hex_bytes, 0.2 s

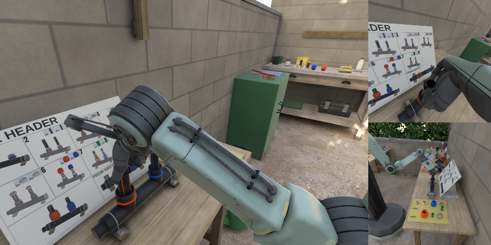R -153 319 380, -35 94 2, 4 -1 100, 16, tips 23 31 129, 23 81 130, 8 52 90, -13 48 80. Base. Camera 475, 1 43 90, 100 -2 0

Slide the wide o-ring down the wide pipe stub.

7D780685F810851807DA57F38017FC7FD81280D800800800800800800800800800
